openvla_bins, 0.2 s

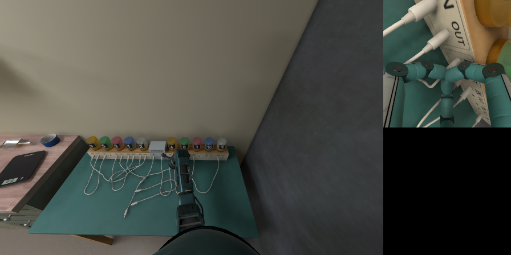R -65 219 883, 18 15 97, 79 -61 -6, 0, tips 0 -10 138, 4 3 134, -9 5 138. Base. Head 17 43. Camera 801, 0 -73 -68

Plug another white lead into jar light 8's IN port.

128 129 127 128 128 128 35 128 128 128 128 128 128 127 128 129 128 128 128 128 128
